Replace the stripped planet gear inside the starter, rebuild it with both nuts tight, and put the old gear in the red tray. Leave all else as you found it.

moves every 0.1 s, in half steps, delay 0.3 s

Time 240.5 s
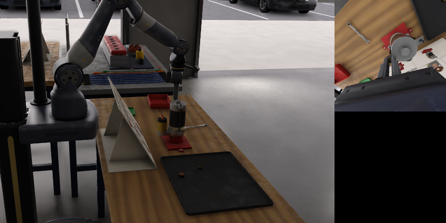C522 R515651661500600500485500401009e452541638

R500500500499606498500
R500500500499606498500
R500500500500608500500
R500498500500608500500
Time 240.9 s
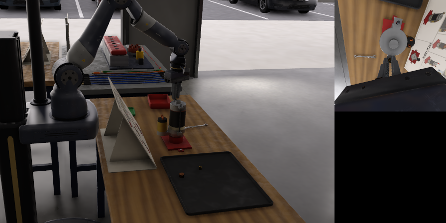C522 R515651661499600500419499442009e452541638

R500498500500606500500
R501500502500606500500
R503498501500608500500
R503498501500606500500
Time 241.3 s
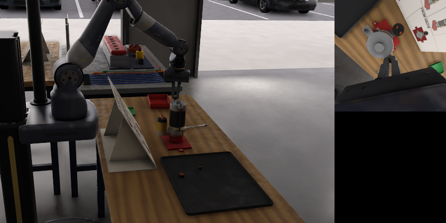C522 R515651661500600500400500508009e452541638

R503498501500606500500
R502500499499606498500
R502500499499606498500
R502500499499606498500
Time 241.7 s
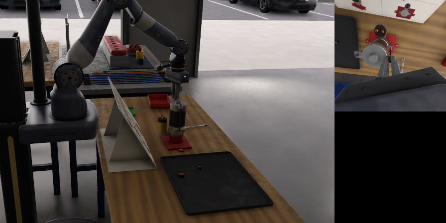C522 R514651661500600500445500584009e452541638

R502500499500606500500
R502498499500608500500
R502498499497606499500
R502498499497604499500
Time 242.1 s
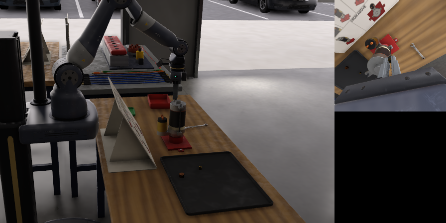C522 R514651661500600500512500599009e452541638

R501500497499606498500
R501500497499608498500
R501498497500608500500
R501498497500604500500
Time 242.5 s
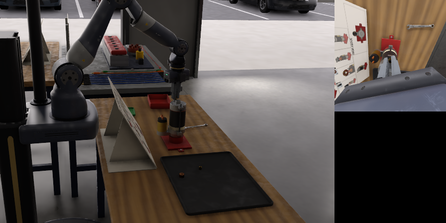C522 R515651661500600500585501552009e452541639

R501498497500570500500
R501498497500528500510
R501498497500506500508
hold
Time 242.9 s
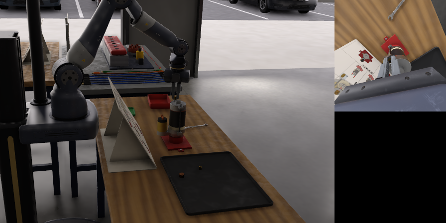C522 R515652661500600500597500475009e452541638

hold
R497500499
hold
hold
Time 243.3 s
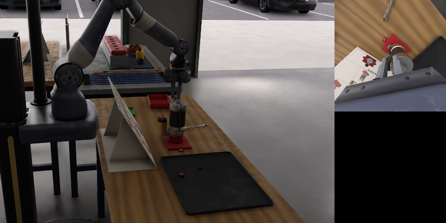C522 R515651661500600500593500462017e452541638

R499498498500454500500
R499498498500410500500
R499498498500394500500
R497500499502394499500
R497500499502394499500
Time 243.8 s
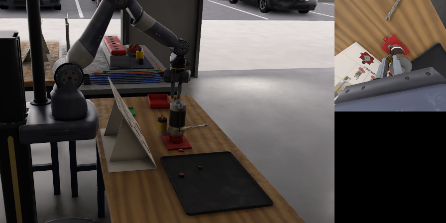C522 R515651661500600500599500485017e453541638

R499498498500394500500
R499498498500392500500
R499500498502394499500
R499498498502394499500
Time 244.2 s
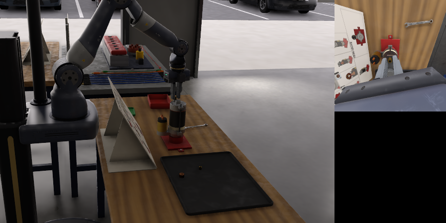C522 R515652661500600500579500561017e452541638

R497498499500394500500
R497498499500392500500
R499500498501392502500
R499500498500394500500
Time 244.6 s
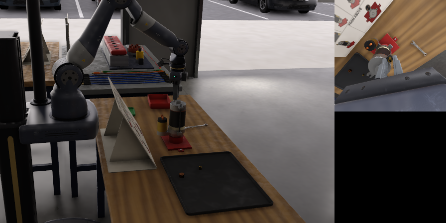C522 R515651661501600500512500599017e452541638

R499500498500394500500
R497498499502394499500
R499498498502392499500
R499498498500394500500
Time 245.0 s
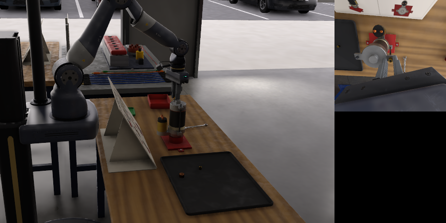C522 R515652661500600500436500577017e452541638

R499498498500394500500
R497500499500392500500
R497498499500394500500
R500498500502392499500
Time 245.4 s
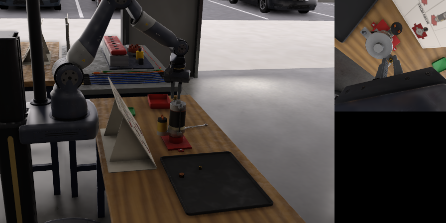C522 R515652661500600500400500507017e452541638

R499498498502396499500
R499500498500394500500
R499500498500392500500
R499500498500394500500
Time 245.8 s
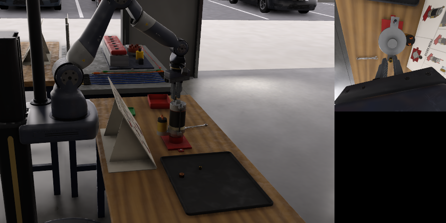C522 R515651661500600500426500433017e452541638

R497498499502402499500
R497498499503440501500
R499498498500478500500
hold
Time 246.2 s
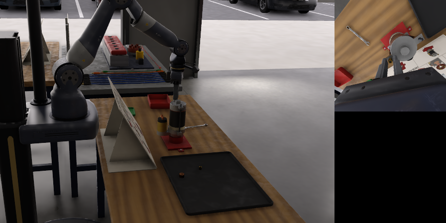C522 R515652661500600500497500400017e453541638

hold
R497498499500500500483
hold
hold
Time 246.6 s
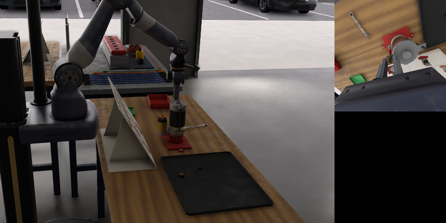C522 R515652661500600500515500401017e452541638

R499500498
R499500498500508500500
R499500498500546500500
R499500498500586500500
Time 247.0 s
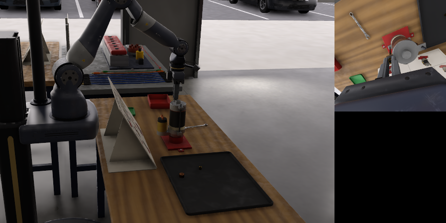C522 R515651661500600500515500401010e452541638

R499500498500604500500
R499500498500604500500
R500500500500606500500
R500500500500606500500
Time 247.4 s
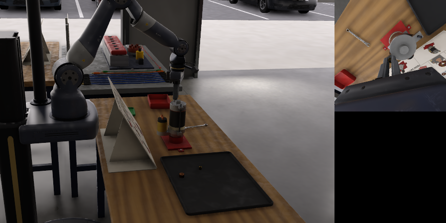C522 R515651661500600500472500404009e452541638

R500500500498606501500
R500500500498606501500
R500500500499606498500
R500500500499606498500
